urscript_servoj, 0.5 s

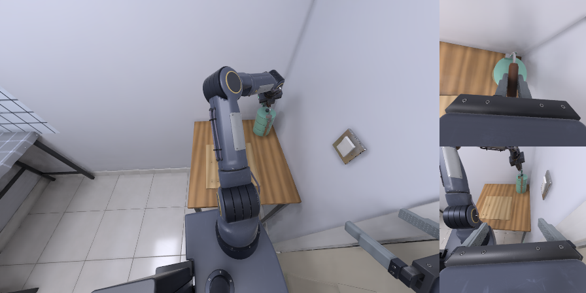R joints -38 1 -1 110 34 52 109, 297 75 463, 0 81 -59, 100 2 2, 110. L joints -89 -30 -124 78 120 -45 64, 372 726 257, 29 45 -85, 96 -11 27, 20. Torso joints 569. Base. Head 80 53. Camera -16 75 774, 10 60 -80, 99 -17 0
servoj([-0.6710, 0.0223, -0.0090, 1.9145, 0.5886, 0.9061, 1.9020]) # right
rq_move(0) # right
servoj([-1.5516, -0.5244, -2.1606, 1.3606, 2.0967, -0.7801, 1.1243]) # left
rq_move(209) # left
set_torso([0.569])
set_base([0.000, 0.000, 0.0000])
set_head([1.4028, 0.9215])

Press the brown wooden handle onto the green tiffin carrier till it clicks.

servoj([-0.6701, 0.0220, -0.0097, 1.9156, 0.5896, 0.9072, 1.8995]) # right
servoj([-1.6576, -0.6066, -2.1548, 1.2155, 2.0098, -0.8811, 1.1780]) # left
rq_move(255) # left
set_base([0.000, 0.000, -0.0002])
